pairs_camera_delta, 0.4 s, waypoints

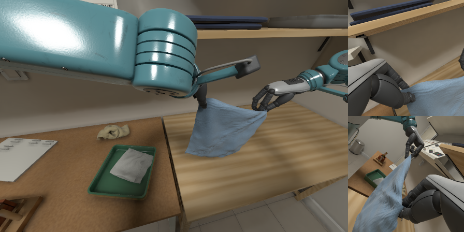R 299 -16 410, -33 72 61, -94 -32 -14, 0, tips 13 41 124, 22 48 125, 2 48 125. L 83 -38 330, 44 55 71, 6 77 -63, 0, tips 15 -39 125, 17 -52 126, 6 -45 62. Base. Head -12 38. Camera 551, 0 -79 -62

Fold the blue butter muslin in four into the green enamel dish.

R: position x=-7 y=+10 z=+9 rotation rx=-0.1 ry=+0.8 rz=+1.0 thumb thumb_x=+5 thumb_y=+31 thumb_z=-15 index index_x=-3 index_y=-20 index_z=-10 middle middle_x=+3 middle_y=-10 middle_z=-5 | L: position x=+2 y=-15 z=-10 rotation rx=+1.0 ry=-3.2 rz=+2.2 grip=+1 thumb thumb_x=+4 thumb_y=-31 thumb_z=-15 index index_x=+7 index_y=+31 index_z=-17 middle middle_x=+0 middle_y=+0 middle_z=+1 | base forward=+0 left=+0 turn_left=+0.0 | head pan=-0.2 tilt=+0.0
